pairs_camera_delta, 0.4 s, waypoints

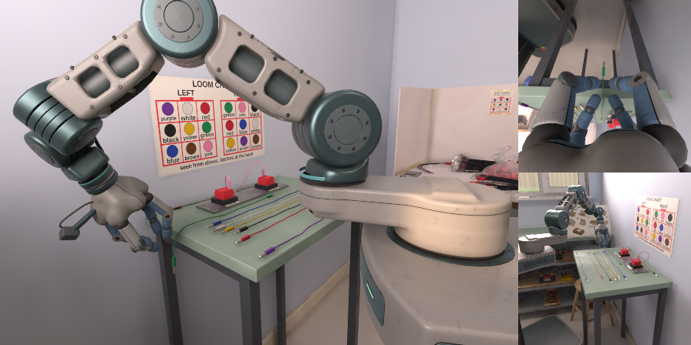R -225 137 599, 36 73 58, -18 -55 81, 28, tips 0 -24 158, 23 0 157, 0 23 157, -23 0 158. Base. Camera 1120, -4 -98 -22

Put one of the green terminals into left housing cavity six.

position x=+13 y=+46 z=+22 rotation rx=-1.6 ry=+0.2 rz=+1.7 grip=+1 thumb thumb_x=+0 thumb_y=-1 thumb_z=+0 index index_x=+0 index_y=+0 index_z=+0 middle middle_x=+0 middle_y=+0 middle_z=+1 ring ring_x=+0 ring_y=+0 ring_z=+0 | base forward=+0 left=+0 turn_left=+0.0
